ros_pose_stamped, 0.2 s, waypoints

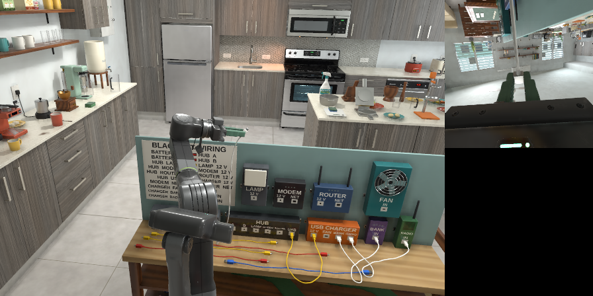R 500 -72 541, 34 -93 -17, 94 34 0, 16. Base. Camera -667 -139 983, 91 11 -40, 12 -99 2
pose: {position: {x: 0.4996, y: -0.0716, z: 0.5410}, orientation: {x: 0.439, y: 0.627, z: -0.370, w: 0.527}}
gripper: {position: 0.0158}
base: {forward: 0.0000, left: 0.0000, turn_left: 0.000}

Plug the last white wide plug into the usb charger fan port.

pose: {position: {x: 0.4994, y: -0.1135, z: 0.5377}, orientation: {x: 0.439, y: 0.627, z: -0.369, w: 0.527}}
gripper: {position: 0.0000}
